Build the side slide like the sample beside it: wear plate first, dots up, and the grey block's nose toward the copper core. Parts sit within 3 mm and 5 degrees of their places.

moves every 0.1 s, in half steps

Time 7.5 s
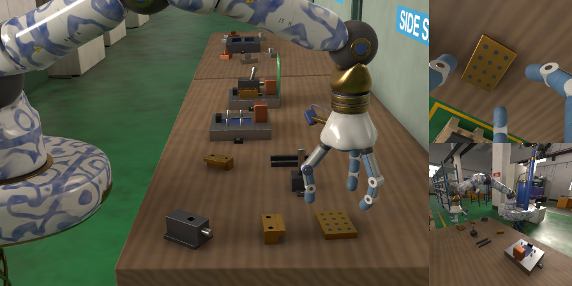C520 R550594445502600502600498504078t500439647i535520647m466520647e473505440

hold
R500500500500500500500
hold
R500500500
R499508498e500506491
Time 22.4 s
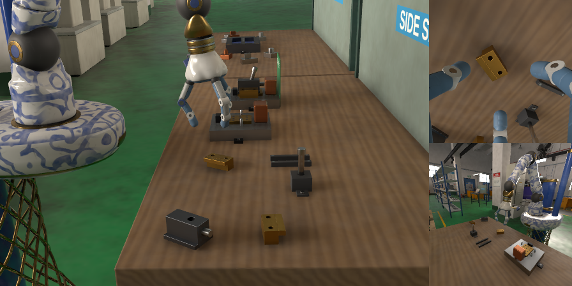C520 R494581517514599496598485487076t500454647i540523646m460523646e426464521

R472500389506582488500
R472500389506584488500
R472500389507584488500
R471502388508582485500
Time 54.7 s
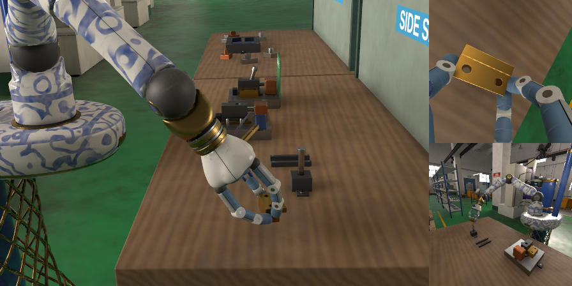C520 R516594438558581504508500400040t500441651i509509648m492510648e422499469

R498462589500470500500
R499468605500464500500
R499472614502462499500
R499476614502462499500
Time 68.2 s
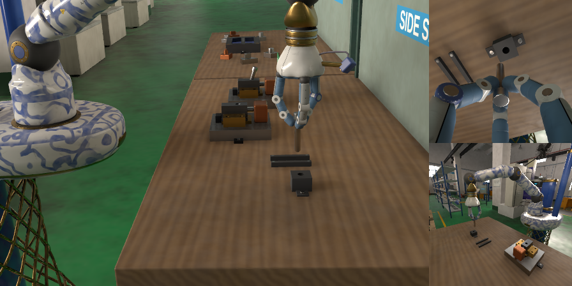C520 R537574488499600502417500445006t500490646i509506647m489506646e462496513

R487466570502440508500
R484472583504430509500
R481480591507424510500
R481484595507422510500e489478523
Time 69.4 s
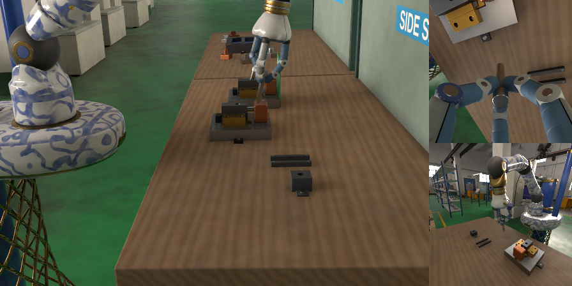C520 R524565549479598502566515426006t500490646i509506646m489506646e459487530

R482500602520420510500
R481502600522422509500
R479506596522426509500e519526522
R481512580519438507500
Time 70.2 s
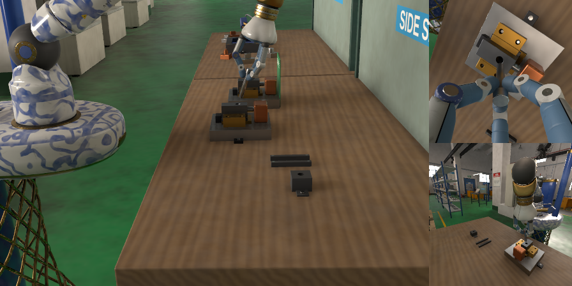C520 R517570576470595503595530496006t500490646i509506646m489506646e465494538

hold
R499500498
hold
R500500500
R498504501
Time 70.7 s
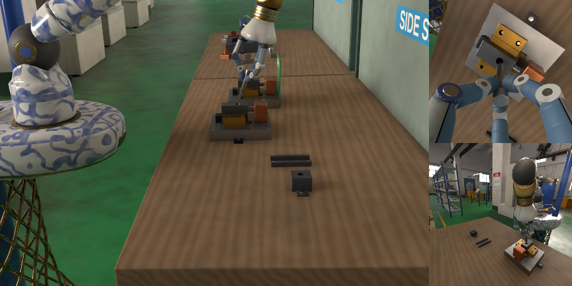C520 R517571576470595503595530495006t500490646i509506646m489506646e465494538

R497508499497498499500
R495508498
R496510500
R496510500
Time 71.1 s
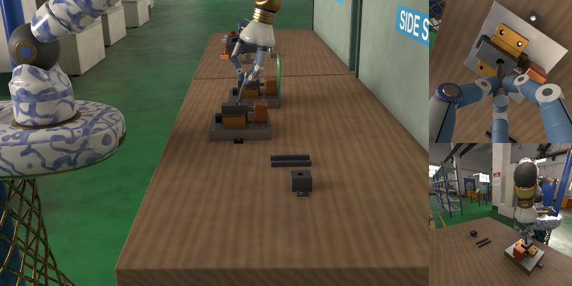C520 R516573576470595501595530496006t500490646i509506646m489506646e465494538

R496510500498498501500
R496508500
R496510502
R496510500
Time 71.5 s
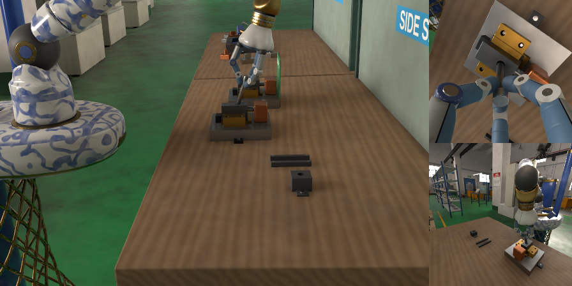C520 R515575576470595500595530496006t500490646i509506646m489506646e465495538

R496510500
R497510499
R497512499
R496512500t500512494i485490490m517491489
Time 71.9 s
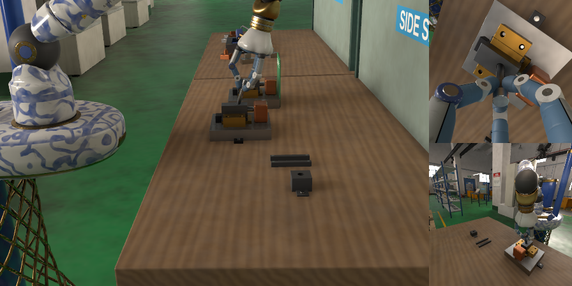C520 R514577576470595500595530496006t500490646i509506646m489506646e465495538

R496510500
R496508500
R497510499
R497510499
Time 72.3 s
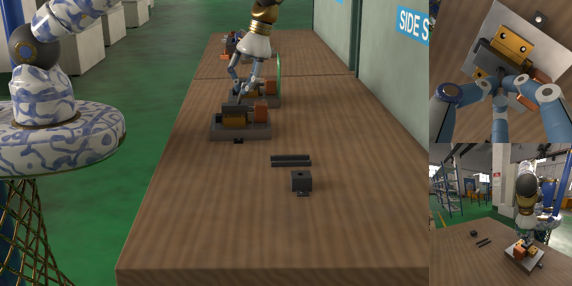C520 R513579577470595500595530496006t500489646i509505646m489506646e465495538

R496512500
R496510500t500510495i487492492m514492491
R497510499t500508496i490493494m512493493
R497510499
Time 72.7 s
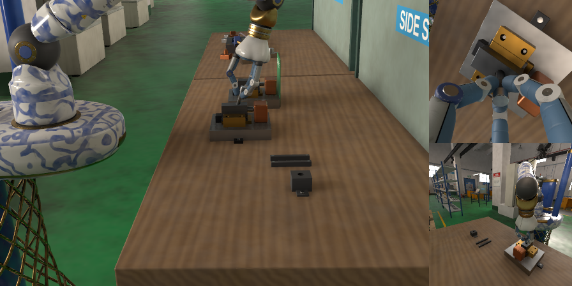C520 R513582577470595500595530496007t500489646i509505647m489506646e466495538

R496510500
R497506499
R500502500
hold
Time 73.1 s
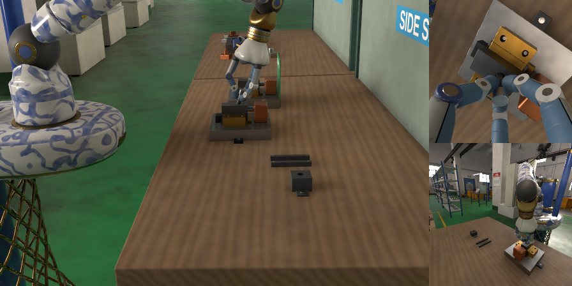C520 R512583577470595500595530496007t500489646i509505647m489506646e466495538

hold
Rt500507497i492495495m509495495
R500502500t500502499i497498499m503498499
Rt500499500i501500500m499500500
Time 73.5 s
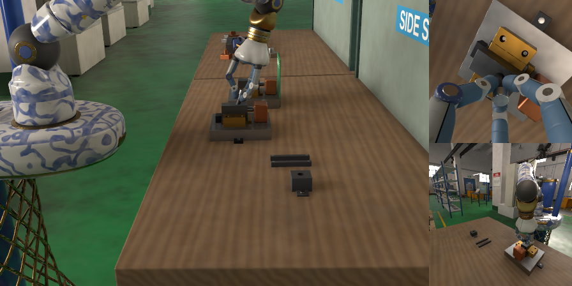C520 R512584577470595500595530496008t500489647i510505647m489506646e466496538

Rt500499500i501501500m499501500
R502492499t500498500i502501500m499501500
R504482500t500498500i502501500m498501500
R508470498501500497500t500494500i506503500m495503500
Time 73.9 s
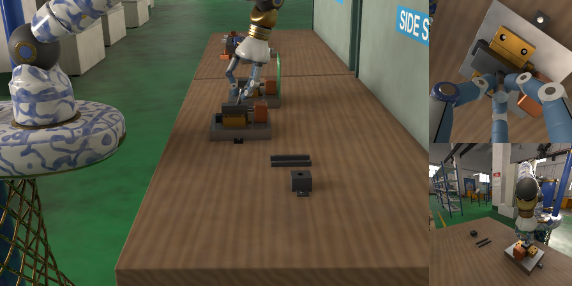C520 R513581577470595500595530496014t500485647i513507647m486507647e466495538

R506464499502500495500t500489499i511506499m490507499
R493462495505500487500t500485500i516509499m487509500
R476466492508500474500t500483500i516510500m484510500
R458468487511502462500t500484500i514509500m485508500
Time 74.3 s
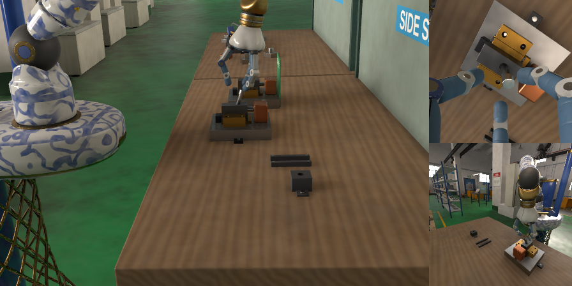C520 R511574575484599504599516497049t500468647i528516647m472516647e459486535

R448472483512502456500m491505500
R444474480515500453500
R445478482513498454500i502501500
R451482486511500459500
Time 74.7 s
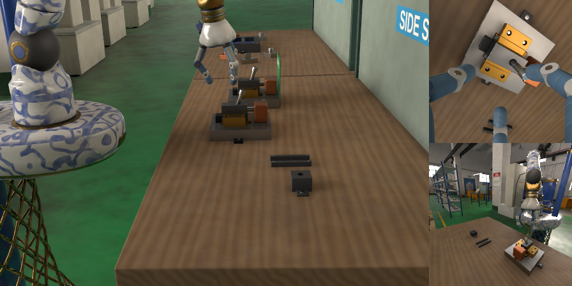C520 R500570572518598513598483496064t500460646i535520647m466520646e433466530

R462488489508500470500
R480494494506500484500
hold
R500500500500500500500
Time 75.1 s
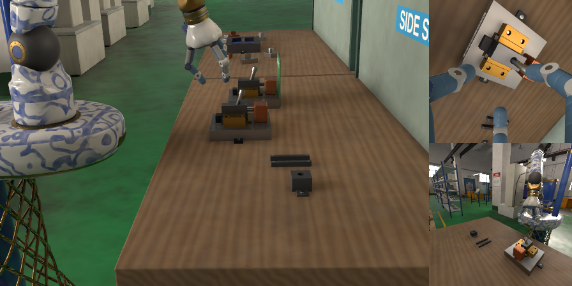C520 R497569570528595516596472495064t500460646i535520647m466520646e420461532

hold
hold
hold
hold
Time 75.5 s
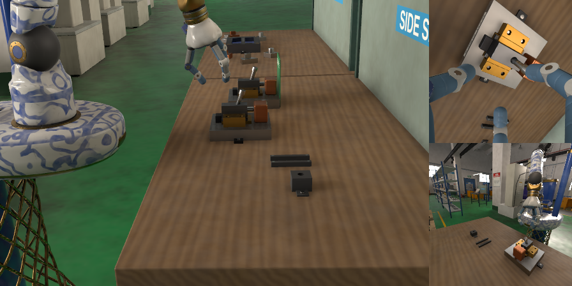C520 R497568570528595516596472495064t500460646i535520647m466520646e420461532

hold
hold
hold
hold
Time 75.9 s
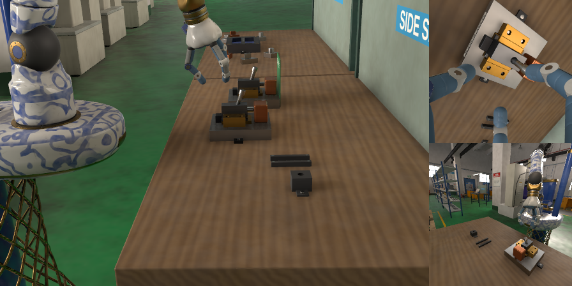C520 R497568570528595516596472495064t500460646i535520647m466520646e420461532

hold
hold
hold
hold
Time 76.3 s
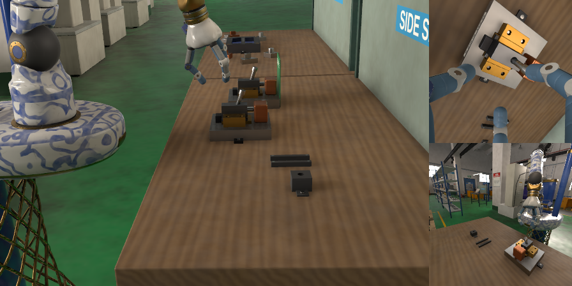C520 R497568570528595516596472495064t500460646i535520647m466520646e420461532

done
